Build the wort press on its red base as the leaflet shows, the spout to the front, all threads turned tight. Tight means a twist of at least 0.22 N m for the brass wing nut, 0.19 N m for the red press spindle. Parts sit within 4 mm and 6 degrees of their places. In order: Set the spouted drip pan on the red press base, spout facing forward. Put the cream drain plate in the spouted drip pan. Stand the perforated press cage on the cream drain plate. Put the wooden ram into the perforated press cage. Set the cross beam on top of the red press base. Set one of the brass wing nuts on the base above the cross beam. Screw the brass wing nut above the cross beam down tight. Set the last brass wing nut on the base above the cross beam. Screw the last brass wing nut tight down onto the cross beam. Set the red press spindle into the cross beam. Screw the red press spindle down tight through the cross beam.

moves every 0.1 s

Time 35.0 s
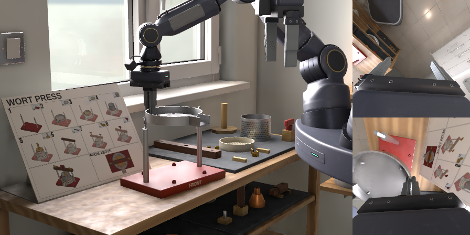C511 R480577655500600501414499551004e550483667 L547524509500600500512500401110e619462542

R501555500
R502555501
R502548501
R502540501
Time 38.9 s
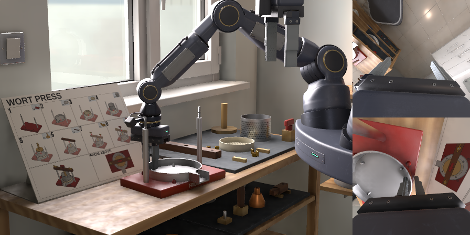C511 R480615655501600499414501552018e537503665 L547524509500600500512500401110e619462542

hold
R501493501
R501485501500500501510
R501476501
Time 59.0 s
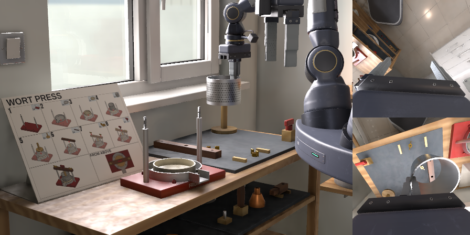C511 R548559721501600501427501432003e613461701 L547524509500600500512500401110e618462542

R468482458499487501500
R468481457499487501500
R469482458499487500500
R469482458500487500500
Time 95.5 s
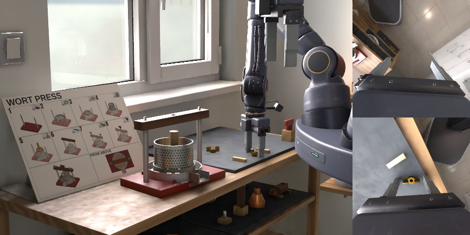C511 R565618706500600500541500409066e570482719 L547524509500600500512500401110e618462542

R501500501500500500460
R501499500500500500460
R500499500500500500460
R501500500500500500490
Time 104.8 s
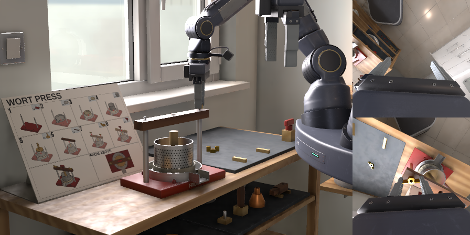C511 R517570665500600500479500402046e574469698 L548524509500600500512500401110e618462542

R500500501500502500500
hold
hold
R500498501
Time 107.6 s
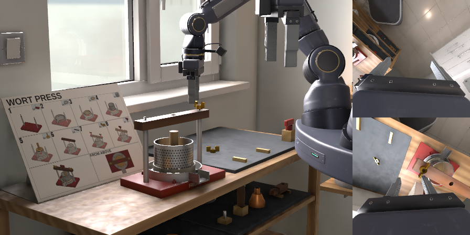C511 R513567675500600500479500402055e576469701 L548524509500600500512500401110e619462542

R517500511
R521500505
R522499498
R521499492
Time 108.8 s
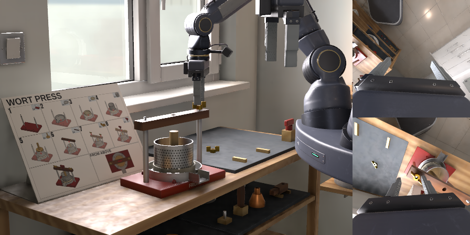C511 R516568669500600500479500402055e576468699 L548524509500600500512500401110e618462542

R485500514
R494500517
R503499517
R510499516
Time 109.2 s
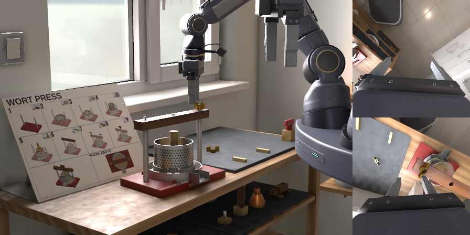C511 R514568675500600500479500402055e575469701 L547524509500600500512500401110e619462542

R517500511
R521500506
R522500499
R522500493
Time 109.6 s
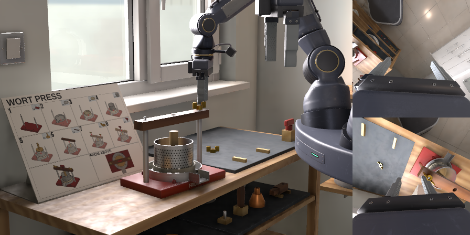C511 R521568676499600500478500402055e582467702 L547524509500600500512500401110e619462542

R516500486
R509499483
R500500483
R493500486
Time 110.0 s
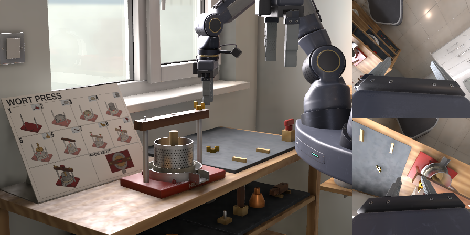C511 R523568670500600501479500402054e582466701 L547524509500600500512500401110e618462542

R485500489
R480500495
R479499502
R480499509
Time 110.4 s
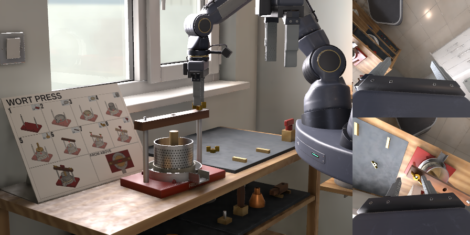C511 R515568669500600500479500402055e576469699 L547524509500600500512500401110e618462542

R486500514
R494500517
R503500517
R510499515
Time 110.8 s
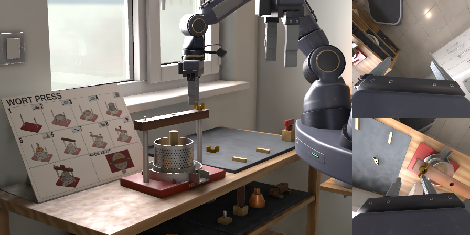C511 R513568674500600500479500402055e575469701 L548524509500600500512500401110e619462542

R517499511
R521500506
R522500498
R522500493
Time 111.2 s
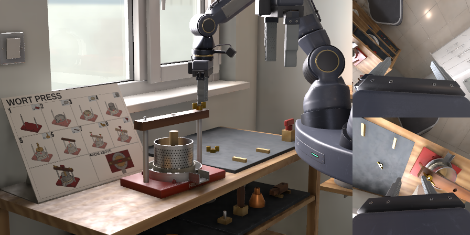C511 R521568676500600500478500402055e582467702 L547524509500600500512500401110e619462542

R516500487
R509499483
R500500483
R493500485
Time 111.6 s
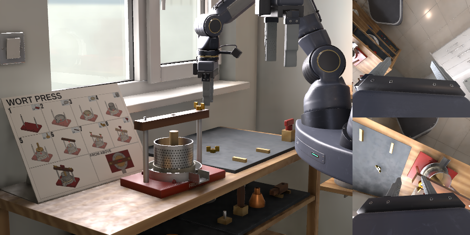C511 R523568670500600500479500402054e582466700 L547524509500600500512500401110e618462542

R485500490e484507500
R482500493
R486504492
R491507489500500501473
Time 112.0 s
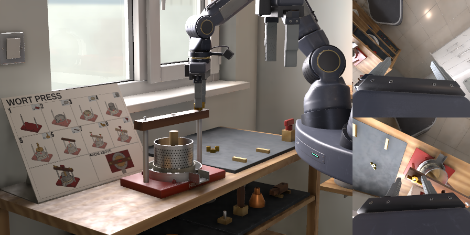C511 R517570666500600500479500402055e575469700 L547524509500600500512500401110e618462542

R497505492
R501501497
hold
hold
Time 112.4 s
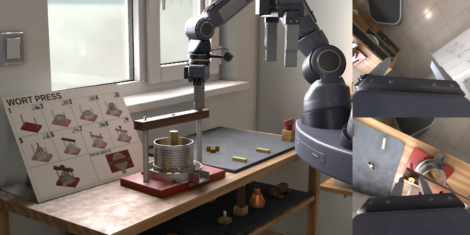C511 R517571665500600500479500402034e574470699 L548524509500600500512500401110e619462542

hold
hold
hold
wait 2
R500500500500523500500
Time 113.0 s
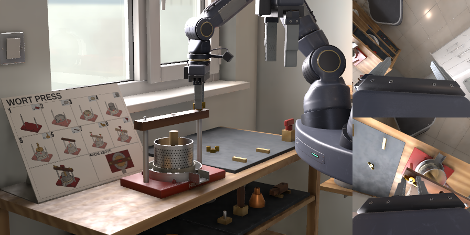C511 R517571665500600500476500403028e574470699 L547524509500600500512500401110e619462542

R501500500500546500500
R501500501500556500500
R501499501500555500500
R501499500500546501500
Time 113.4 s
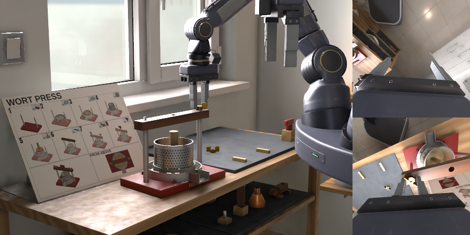C511 R517571665501600500414501449028e574468695 L547524509500600500512500401110e618462542

R501499500500534501500
R501499500500529500500
R501499500500528500500
R501499500500528501500
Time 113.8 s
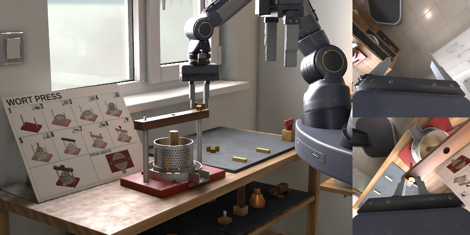C511 R517571665500600501400500491028e575467692 L547524509500600500512500401110e619462542

R501499500500528501500
R501500500499528500500
R501500500499528500500
R501500500500528500500
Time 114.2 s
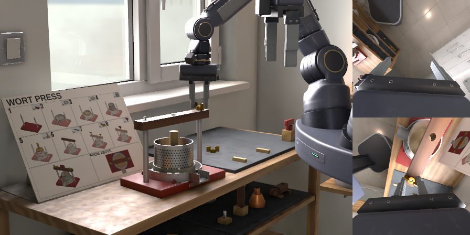C511 R517571665500600500405500532029e575466690 L548524509500600500512500401110e619462542

R501499500500527500500
R500499500500521500500e499500499
R501499500500495500500
hold
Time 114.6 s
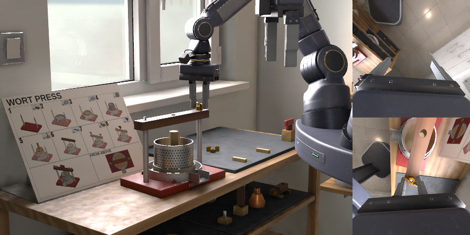C511 R517571665500600500409500542028e575466690 L547524509500600500512500401110e618462542

R501500501
hold
hold
R501494501
R501487501500500500538
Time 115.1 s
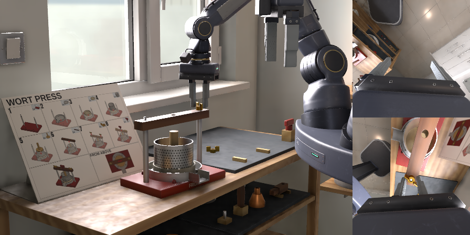C511 R517569665500600500409500541028e576466690 L547524509500600500512500401110e619462542

R501479502
R503475506500498500500
R506481520500495500500
R510494534500492500500
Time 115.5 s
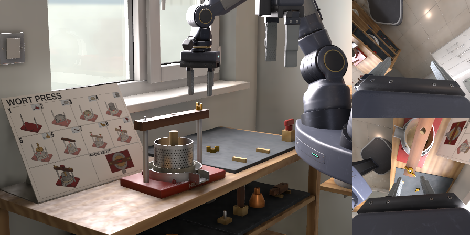C511 R518561670500600500407500537056e581464693 L548524509500600500512500401110e619462542

R511511542500490500500
R511524541500490500500
R511531541500490500500
R511533538500491500500
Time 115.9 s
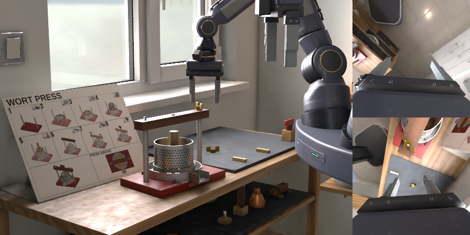C511 R523572687500600500403500522066e584465698 L547524509500600500512500401110e618462542

R511535537500491500500
R510535536500491500500
R510535535500492500500
R511536536500492500500
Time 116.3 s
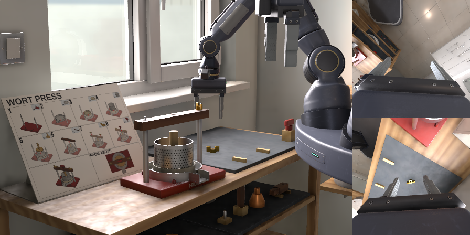C511 R526585701501600500401501511066e578468702 L547524509500600500512500401110e618462542

R510535535500491501500
R509536535500491501500
R508533530500493500500
R508529526501494500500
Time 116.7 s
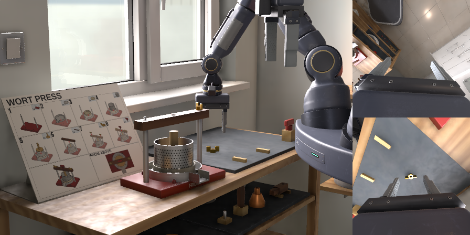C511 R531602717501600499400500498066e571476709 L547524509500600500512500401110e618462542

R506521518501496501500
R503513510500498501500
R501506504500499500500
hold
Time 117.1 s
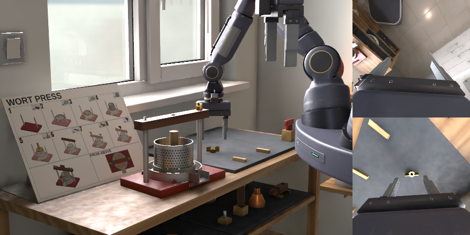C511 R531608721500600500400500495066e568480713 L547524509500600500512500401110e619462542

hold
hold
hold
R501505499
R500511499
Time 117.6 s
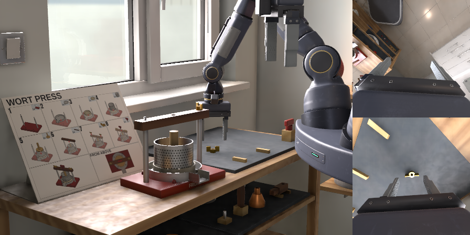C511 R532609720500600500400500495066e567480713 L548524509500600500512500401110e618462542

R500517499500501500500
R500519500
R500517500
R501513500
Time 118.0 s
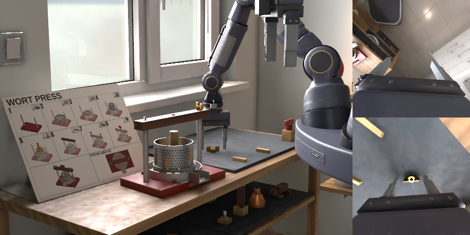C511 R531617720500600500400500495066e562486714 L547524509500600500512500401110e618462542

R501507500
hold
hold
R500499499500500500460
R500499499500500500460
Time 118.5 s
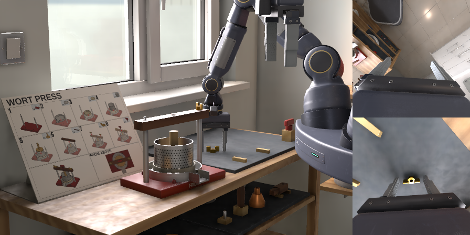C511 R531618720500600500400500495066e561487714 L548524509500600500512500401110e619462542

R501499500500500500460
hold
R501499500500500500460
R501499500500500500460
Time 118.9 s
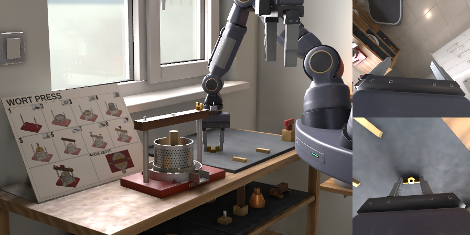C511 R531618720500600500400500495044e561487714 L547524509500600500512500401110e619462542

R501500500500500500490
R501500500500500501490
R501500500500500501490
R501500500500500500500
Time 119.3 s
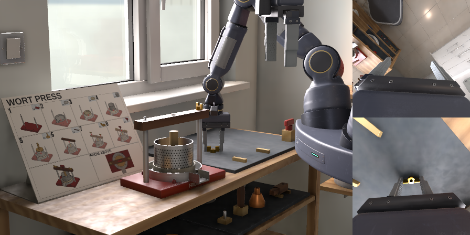C511 R531618720500600500400500495044e561487714 L547524509500600500512500401110e618462542

hold
hold
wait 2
R500493500
R500485500
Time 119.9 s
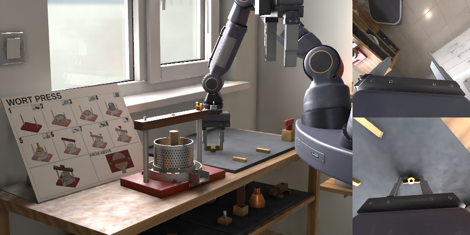C511 R531616720500600500400500495044e561486714 L547524509500600500512500401110e618462542

R499471498500498500500
R499459495500496500500
R496451491500492500500
R493450486500488500500
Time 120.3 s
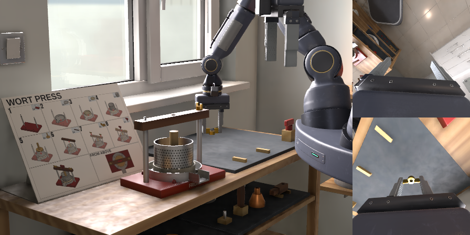C511 R529598717500600500401500487044e571476710 L548524509500600500512500401110e619462542

R489450479500482500500
R487454474500478500500
R483459469500473500500
R481465465500470500500e507495496
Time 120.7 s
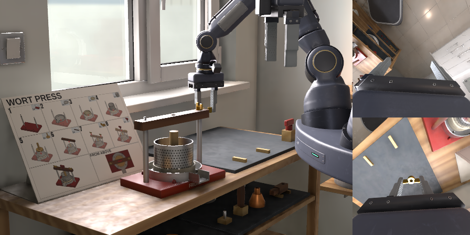C511 R523580706500600500411500453044e581469706 L548524509500600500512500401110e618462542

R480471463500468500500
R480477464500468500500
R480481462500468500500
R481484463500469500500
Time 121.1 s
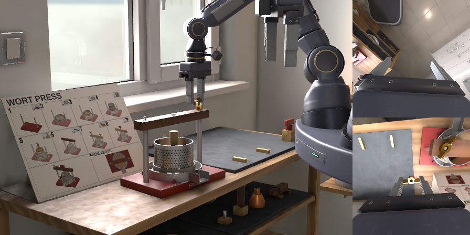C511 R514570690500600500443500418044e579469704 L547524509500600500512500401110e618462542

R481487464500469500500
R480488463499468500500
R481489464500469500500
R480488463500469500500
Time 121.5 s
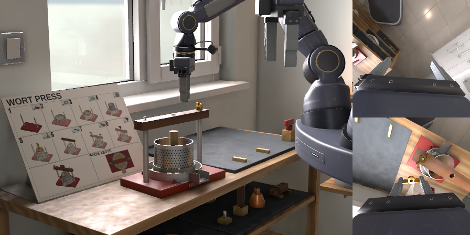C511 R505565674500600500486500401044e572471700 L547524509500600500512500401110e619462542

R480488462500468500500
R480488463500468500500
R481488464500469500500
R481489464500469500500
